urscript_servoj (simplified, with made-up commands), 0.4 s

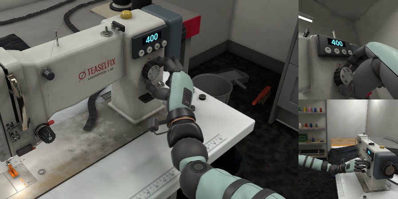R joints 3 17 63 32 29 50, 652 -159 914, 98 -13 -12, 0 -67 74, 38, tips 14 21 124, 23 74 125, 5 73 125, -11 40 63, -27 38 56. Torso joints 238. Base. Camera 137 343 1361, 58 -55 -59, -68 -73 1
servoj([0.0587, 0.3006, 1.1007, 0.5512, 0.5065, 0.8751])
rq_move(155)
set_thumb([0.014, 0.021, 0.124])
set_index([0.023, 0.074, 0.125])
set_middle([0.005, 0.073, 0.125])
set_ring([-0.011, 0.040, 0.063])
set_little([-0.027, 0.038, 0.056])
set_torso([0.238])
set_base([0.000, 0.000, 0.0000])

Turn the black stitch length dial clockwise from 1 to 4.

servoj([-0.0019, 0.2772, 1.2704, 0.6578, 0.1457, 1.1361])
rq_move(195)
set_thumb([0.018, 0.043, 0.118])
set_index([0.022, 0.061, 0.123])
set_middle([0.005, 0.061, 0.121])
set_ring([-0.011, 0.040, 0.058])
set_little([-0.027, 0.038, 0.054])
set_base([0.000, 0.000, -0.0001])
